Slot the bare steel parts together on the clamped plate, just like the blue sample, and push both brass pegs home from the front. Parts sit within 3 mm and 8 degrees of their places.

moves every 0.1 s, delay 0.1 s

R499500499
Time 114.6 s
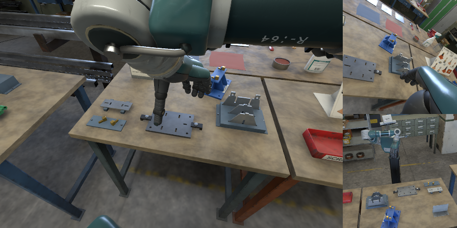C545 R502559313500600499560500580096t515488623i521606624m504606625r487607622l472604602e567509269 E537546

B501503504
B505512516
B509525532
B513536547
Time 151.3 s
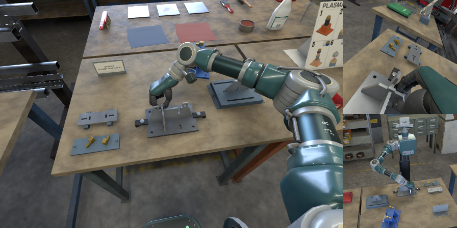C554 R490625344503597476401499485003t515537624i526555625m507555626r490542557l479538555e577570313 E490554

R500476498t500499499i500502499m500502499e503487501
R501468498500501500500t500498499i500502499m500502499
R507466501500504500500t500493500i499508500m500508500r500498502l500500501
R517469506500509499500t500490501i499510501m499510501r500497503l500501503
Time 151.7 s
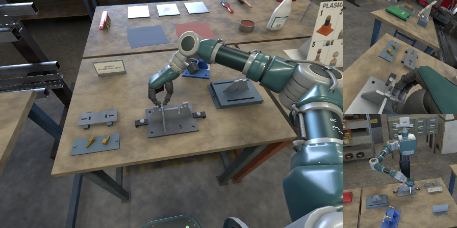C554 R492613345502597476401499488010t515534624i525559625m507559625r490541557l479537555e580564313 E490554

R533478511500516499500i499508501r500499506l500500503
R546486516500523499500t500496500i499504500e538488476
R555493519500527499500r500500503l500500501
R559495521501529499500r500500502
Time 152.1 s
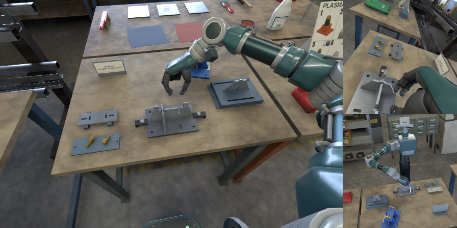C554 R510606352496597476402500520026t515527624i524567625m506567626r490540563l479538558e595559304 E490554

R560497521501530499500r500500502l500501501
R560498521501530499500e529493469
R560500521501530498500r500500502e524494471
R560502521501529498500l501501501e520496473
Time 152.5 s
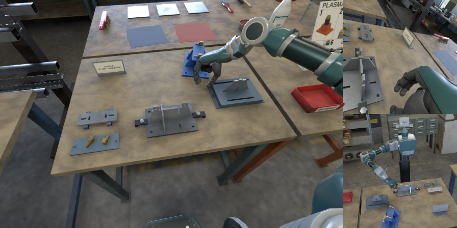C554 R539606364487598482424502565026t515526624i524567625m506567626r490540566l478538559e608557290 E490554

R560504521501528499500e516496477
R560505521501528499500
R558505520502528498500
R555507519502527498500
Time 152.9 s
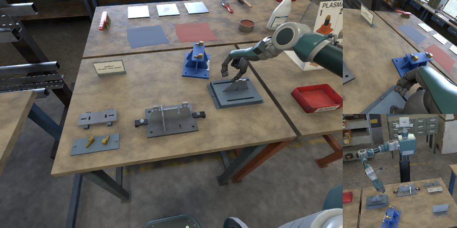C554 R562608373483598489453502589026t515526624i524567625m506567626r490540566l479539559e614556280 E490554

R544510515502523499500
R532512510501519499500
R516510505501512499500
R506507502501506499500
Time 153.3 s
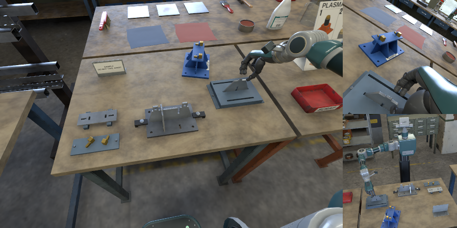C554 R577613378482598496481500598026t515526624i524567625m506567626r490540566l479539559e615556277 E490554

R500504499
R499501499500501499500
hold
hold
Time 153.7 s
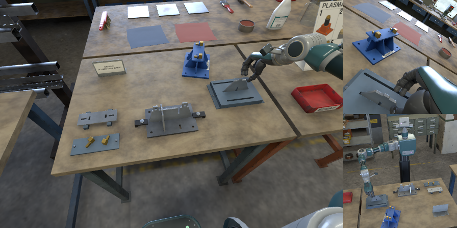C554 R578614379483598496483501598026t515526624i524567625m506567626r490540566l479539559e615557278 E490554

R499503498
R499508498
R499512499
R499515499
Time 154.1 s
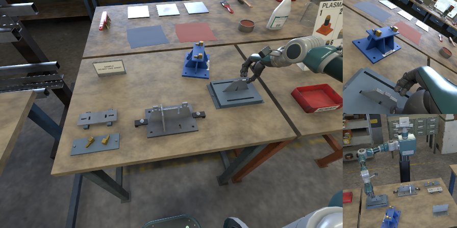C554 R578618379483599496483501598026t515526624i524567625m506567626r490540566l479539559e615557278 E490554

R499516499
R498514499
R498510499
R499506498
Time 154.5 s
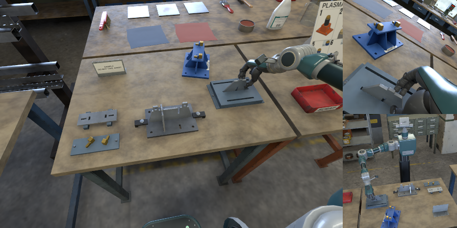C554 R577624379483598496482501598026t515526624i524567625m506567626r490540566l479539559e615559279 E490554

R500502498
hold
R499499499
hold
Rt500502500i500498500m500496499
Rt500504500i500496500m500494499
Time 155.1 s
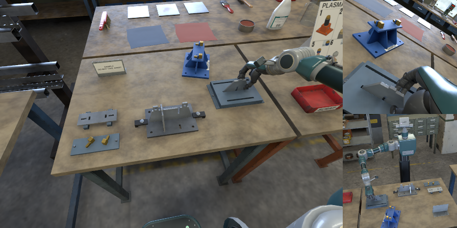C554 R578625379483599496482501598026t515526624i524567625m506567626r490540566l479539559e615559279 E490554

Ri500496500
Rt500504500i500496500m500495500
Rt500503500i500496500m500496500
Rt500503500i500496500m500496500
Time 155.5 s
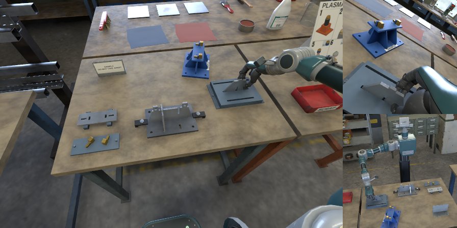C554 R578625379483599496482501598015t515531624i524562625m506560625r490540566l479539559e615559279 E490554

Rt500503500i500496500m500495500
Rt500504500i500495500m500496500
Rt500504500i500495500m500495500
Rt500504500i500495500m500495500
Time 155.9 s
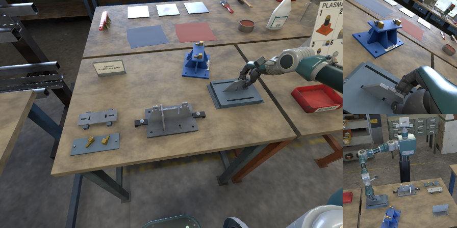C554 R578625379483599496482501598006t515535624i524556625m506555625r490540566l479539559e615559279 E490554

Rt500499500i500495500m500500499
Rt500508497i499497498m500496497r500501499
Rt503524490i497490495m499489493r500500497l500500498
Rt505538480i495484491m498482490
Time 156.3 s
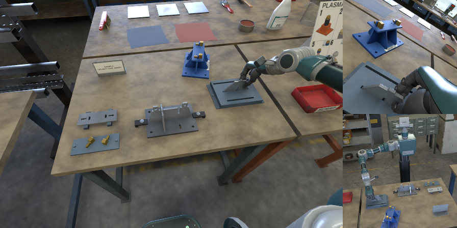C554 R578625379483599496482501598001t515537624i524553625m506553625r490540565l479539559e615559279 E490554

Rt506539478i495482491m498481489r500500497l500500497
Ri498481491r500500497
Rt505537479i499481490r500500497l501501498
Ri495482491r500500497l501501498
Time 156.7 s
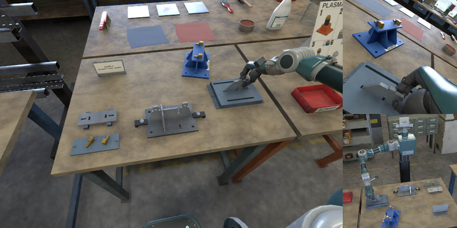C554 R578625379483599496482501598000t516538623i525553625m506553625r491540562l479539556e614559278 E490554

Rr500500497l500501498
hold
Ri498481490m498480488r499501498l500500498
Rl501497501
